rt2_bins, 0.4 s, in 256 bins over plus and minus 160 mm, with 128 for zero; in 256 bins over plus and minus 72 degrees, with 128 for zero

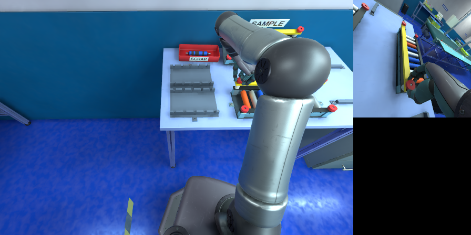R 567 91 90, 0 0 -100, -15 -99 0, 20, tips 10 30 123, 24 64 125, 6 64 125, -10 43 56, -22 42 51. Base. Camera 8 178 573, 50 18 -85, 34 -94 0

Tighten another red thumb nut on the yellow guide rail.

0 128 128 128 128 128 128 192 120 107 134 130 139 131 128 140 132 128 128 128 128 128 128 128 128 128
